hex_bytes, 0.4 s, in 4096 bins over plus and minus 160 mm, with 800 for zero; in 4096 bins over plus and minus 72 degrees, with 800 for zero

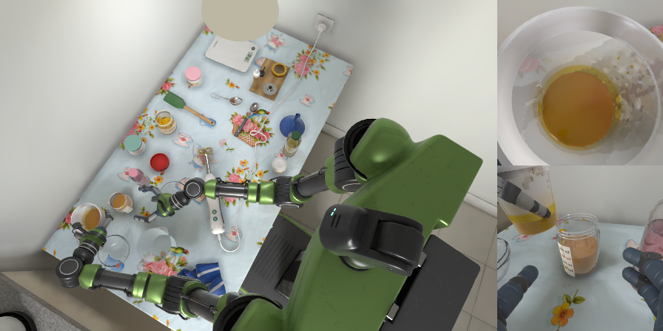R -378 1182 220, -93 34 12, 12 0 99, 91, tips 0 -55 146, 12 53 147, -12 53 147. L -530 1158 149, -36 71 60, 82 -7 56, 80, tips 0 50 145, 12 -48 147, -12 -47 147. Base. Camera 1264, 3 95 30, 100 -3 0

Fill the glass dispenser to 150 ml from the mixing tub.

80080080080080080045F8008008008008008008008008008387A37F78388047C379D800800800800800800800800800800800800
